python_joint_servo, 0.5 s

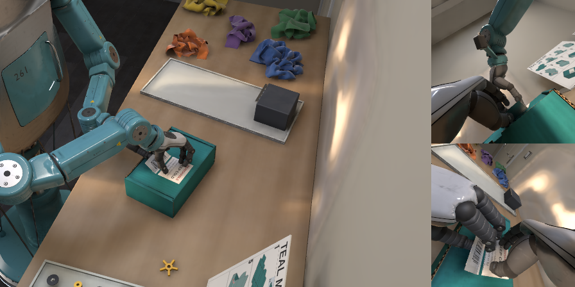R joints 67 26 -70 89 55 -58 1, 549 -44 950, 13 -7 -99, 57 82 2, 39, tips 15 20 124, 21 73 125, 4 74 125. L joints 28 12 -72 96 -72 -63 93, 491 -36 960, 85 -15 -50, -49 6 -87, 17, tips 15 -30 124, 21 -62 125, 5 -62 125. Torso joints 355. Base. Camera 838 -803 1883, -16 68 -72, 95 30 7
right.servo_j([1.168, 0.445, -1.227, 1.545, 0.968, -1.006, 0.025])
right.gripper.move(0.039)
right.move_thumb(0.015, 0.020, 0.124)
right.move_index(0.021, 0.073, 0.125)
right.move_middle(0.004, 0.074, 0.125)
left.servo_j([0.485, 0.205, -1.255, 1.680, -1.253, -1.091, 1.616])
left.gripper.move(0.017)
left.move_thumb(0.015, -0.030, 0.124)
left.move_index(0.021, -0.062, 0.125)
left.move_middle(0.005, -0.062, 0.125)
torso.move(0.355)
base.move(0.000, 0.000, 0.000)

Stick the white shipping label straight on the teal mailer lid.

right.servo_j([1.162, 0.440, -1.236, 1.532, 0.968, -1.007, 0.019])
right.gripper.move(0.044)
right.move_thumb(0.015, 0.018, 0.124)
right.move_index(0.023, 0.081, 0.126)
right.move_middle(0.004, 0.075, 0.125)
left.servo_j([0.478, 0.210, -1.256, 1.692, -1.255, -1.095, 1.611])
left.move_thumb(0.015, -0.031, 0.125)
left.move_middle(0.005, -0.061, 0.125)
